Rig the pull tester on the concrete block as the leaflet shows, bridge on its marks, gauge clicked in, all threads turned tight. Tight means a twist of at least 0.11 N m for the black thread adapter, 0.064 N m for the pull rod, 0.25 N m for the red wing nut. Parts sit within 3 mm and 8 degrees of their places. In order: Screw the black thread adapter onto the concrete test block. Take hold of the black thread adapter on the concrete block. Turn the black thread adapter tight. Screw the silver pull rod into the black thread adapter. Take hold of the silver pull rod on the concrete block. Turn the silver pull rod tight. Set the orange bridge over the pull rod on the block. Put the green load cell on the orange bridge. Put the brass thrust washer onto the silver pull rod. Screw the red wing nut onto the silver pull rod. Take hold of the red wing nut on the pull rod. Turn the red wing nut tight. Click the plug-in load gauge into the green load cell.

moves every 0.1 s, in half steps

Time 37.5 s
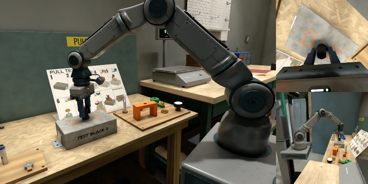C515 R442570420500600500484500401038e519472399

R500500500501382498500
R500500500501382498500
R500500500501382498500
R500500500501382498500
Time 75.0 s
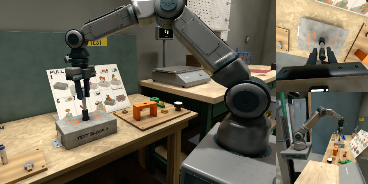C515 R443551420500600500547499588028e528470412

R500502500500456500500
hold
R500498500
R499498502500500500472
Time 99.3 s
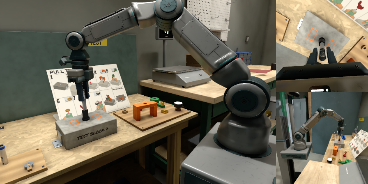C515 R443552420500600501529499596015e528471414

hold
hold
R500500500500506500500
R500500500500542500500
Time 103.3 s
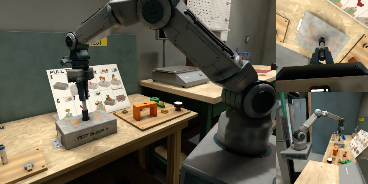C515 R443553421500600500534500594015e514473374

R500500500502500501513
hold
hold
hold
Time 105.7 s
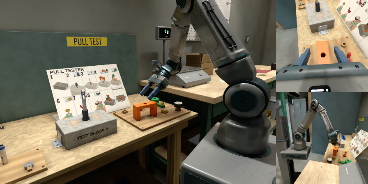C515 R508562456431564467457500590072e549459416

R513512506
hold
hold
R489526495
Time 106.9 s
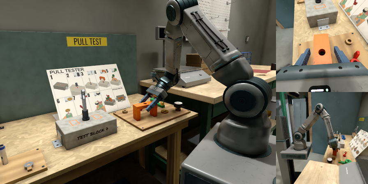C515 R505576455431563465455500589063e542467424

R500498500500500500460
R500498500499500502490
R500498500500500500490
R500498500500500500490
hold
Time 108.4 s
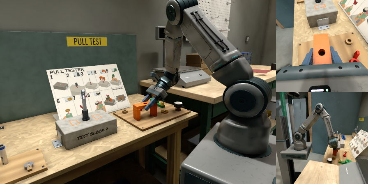C515 R505576455431563465455500589045e542466423

R498472499
R496446495
R486426484500498500500
R472422473499496502500
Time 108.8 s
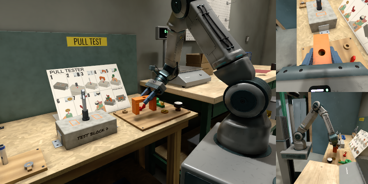C515 R503567453431564465454500589045e546461418

R454416460499494502500
R442412445500494500500
R430418435500492500500
R422430428500492500500
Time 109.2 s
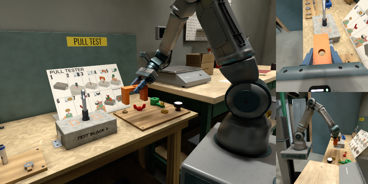C515 R492550443433564462450500587045e552453404

R415444424499492502500e508482449
R414452423499492502500e500488455
R410458421501490503500
R410464421502490501500
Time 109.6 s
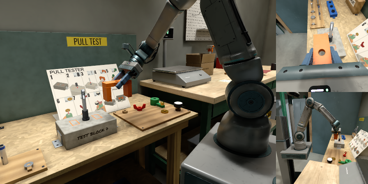C515 R471539425436563457444500583045e553450395

R413474420500492500500
R415488424499494502500
R430500438499496502500
R449506457
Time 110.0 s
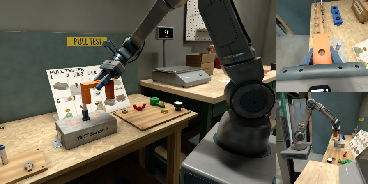C515 R455538411438563454441500580045e548451391

R474504477500498500500
hold
hold
hold
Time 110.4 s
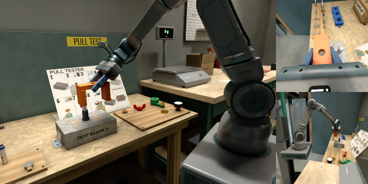C515 R453539409438563454440500580045e546451390

hold
hold
R502500501
hold
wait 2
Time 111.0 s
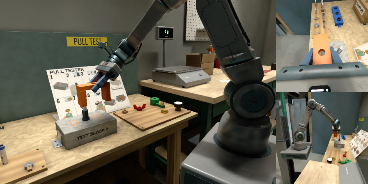C515 R453539409438563454440500580045e546452390

R480498513
R459500529
R445504539
R446504537
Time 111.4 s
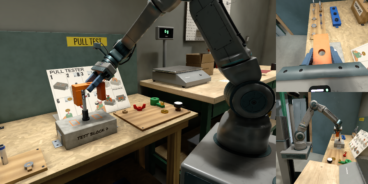C515 R447540413438564454440500580045e540455393

R457504532
R462512523
R484512511
R498514503
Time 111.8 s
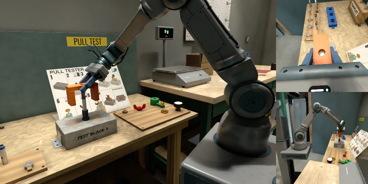C515 R439542419438563454440500580045e533460396

R502522501
R502532501e483512501
R502544501
R500556500
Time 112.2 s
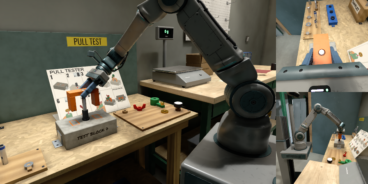C515 R439549419438563454440500580045e530462397

R500558500
R502556501
R503542499
R503526499
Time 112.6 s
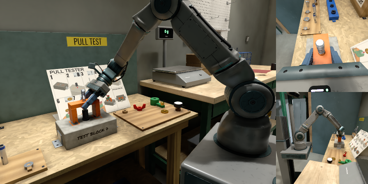C515 R439559419438563454440500580045e526466400

R502510501
R502502501
hold
hold
R500498500
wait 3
R502498501500500500500
hold
hold
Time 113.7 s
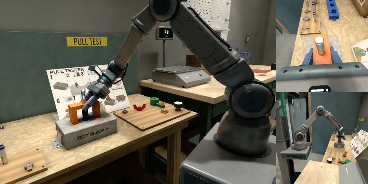C515 R439562419438563453440500580045e525467400

hold
R500500500500500500521
hold
hold
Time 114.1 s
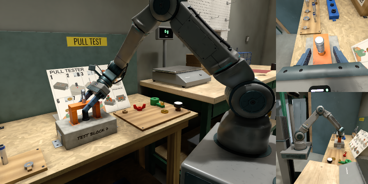C515 R439561419438563453440500580066e525467400

hold
R503494502
R518476513
R538458526500496500512
R560446540500480500500
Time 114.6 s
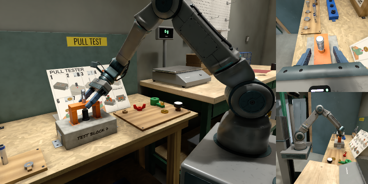C515 R441558420438563453440500580066e528464401

R575448546500458500500
R583460552500432500500
R591474554504414498500
R589486553514408492500
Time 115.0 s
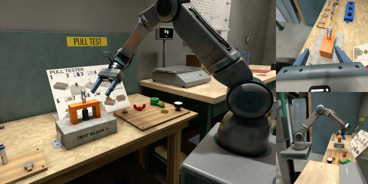C515 R459548431462564433412499548078e529468411

R582494550525410490500
R572500547535414493500e474526505
R564504549539418498500
R559506548542418505500
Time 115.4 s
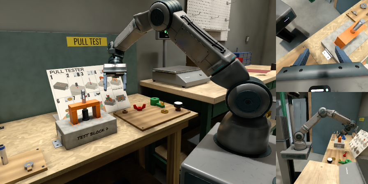C515 R474548441506579439401499490078e525473413

R557506552539418510500
R557508552530412512500
R559508553520408510500
R559508553510404504500
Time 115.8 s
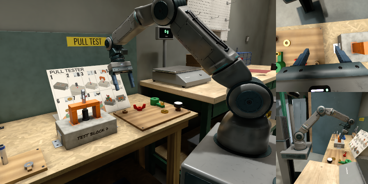C515 R486549452527591468424499434078e528468409

R561506554500404496500
R560504551494406482500
R558502547492412471500
R556500546495418462500
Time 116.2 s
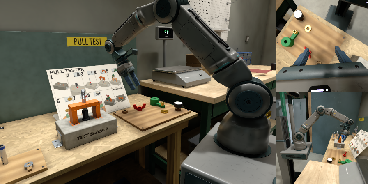C515 R497550461545588488473500404078e529468410

R552500546500424455500e478508479
R549500547507424455500
R547504550512422458500
R547508557514416469500
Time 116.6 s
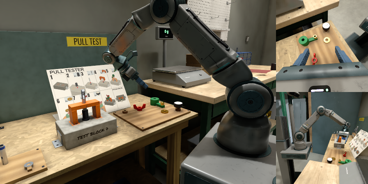C515 R509551472568568526535501406078e526467404

R545516561514410478500
R542524561510406487500
R538532556505408496500
R532536543500422500500
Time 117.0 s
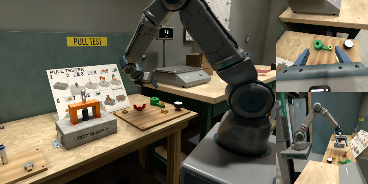C515 R518555485544558568584500446078e535459398

R526534530500440500500e526482485
R521532527502450501500e511492493
R519530526500452500500e514496508
R525532527500456500500e527494536
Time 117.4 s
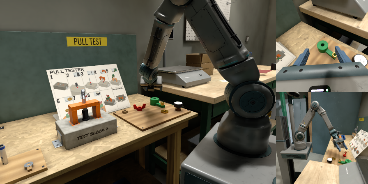C515 R522561490517558579598500479078e540456397

R525534525500458500500e541496556
R514524516500470500500e536496548
R505508508e520498522
hold
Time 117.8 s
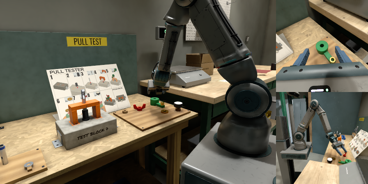C515 R527566494498559581600500503078e546456405

hold
hold
hold
R498500499
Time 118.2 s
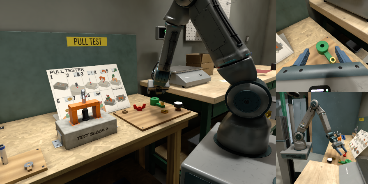C515 R526566494498559581600500503078e546456405

R498500499
hold
hold
hold
R500520519
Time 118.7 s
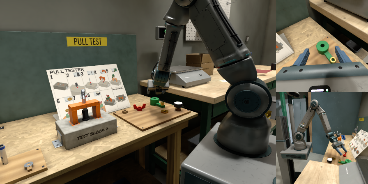C515 R526566494498559581600500503078e546456405

R499542539
R498558553500498500500
R498556553
R499550547
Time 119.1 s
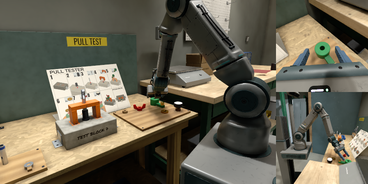C515 R526576503497559581600500504078e540463416

R499542539
R498526522
hold
R500500500
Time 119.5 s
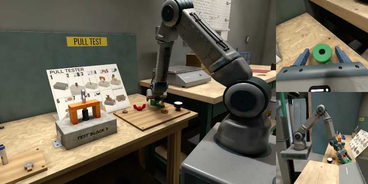C515 R525582509497559581600500504078e538469423

R501498498500500500460
R502500501500500500460
R500500500500500500460
R500500500500500500490
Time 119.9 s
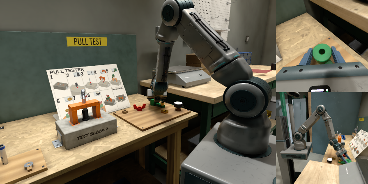C515 R526582509497559581600500504056e538469423

R500500500500500500490
R500500500500500500490
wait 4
R499474497
R495446492
R484424481
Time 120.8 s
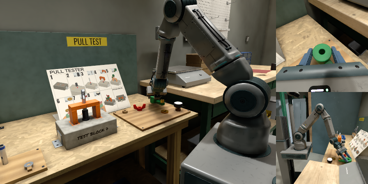C515 R525576508497559581600500504056e539466420

R472418462
R456418442e509456409
R446414427502498501500e516456402
R440416418
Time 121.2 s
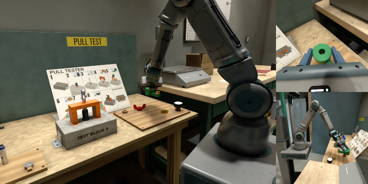C515 R516560496496559581600500505056e542456402

R439418420
R436424418500498500500
R432432413
R429442406502498501500
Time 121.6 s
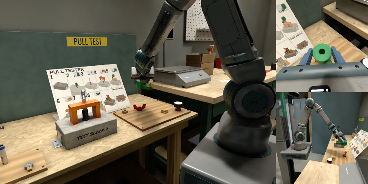C515 R502546478495559581600500506056e550450388

R426452403502498501500
R425460402500496500500
R423462400
R423464400
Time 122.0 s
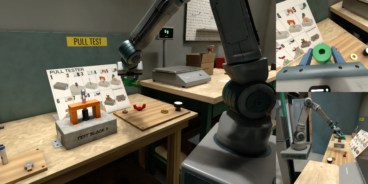C515 R489539461494559580600500507056e553448382

R423464400503498499500
R423466400503496499500
R423466400
R423468400500498500500
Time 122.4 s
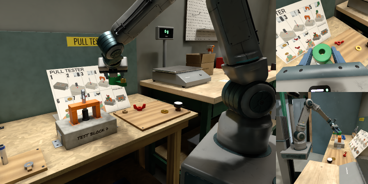C515 R471532439493559581600500509056e550449377

R423472400500498500500
R424478399
R424486399502496501500
R425496402
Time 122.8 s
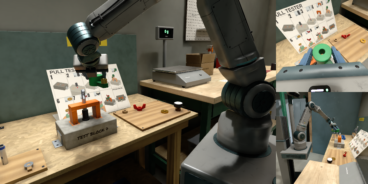C515 R455529418491559581599500511056e541453372

R429502406
R441504424
R458504443500498500500
R480500471
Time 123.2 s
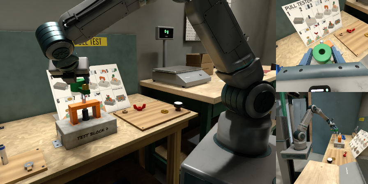C515 R444531404491559581599500512056e531460366

hold
hold
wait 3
R502494501
hold
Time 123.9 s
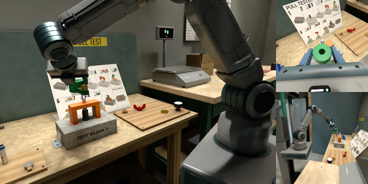C515 R444531403491559581599500512056e530460366

hold
R503496499
hold
R502496504
R500496523
R497498547
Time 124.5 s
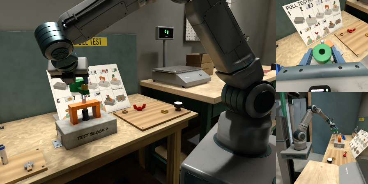C515 R444531405490559581599500512056e530460367

R495498565e496500514
R496498568
R495498561
R496502552
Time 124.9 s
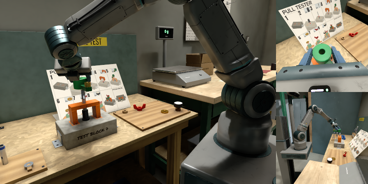C515 R443531418491559580599500512056e529460370

R498506534
R500510514
R502514501
R503520499
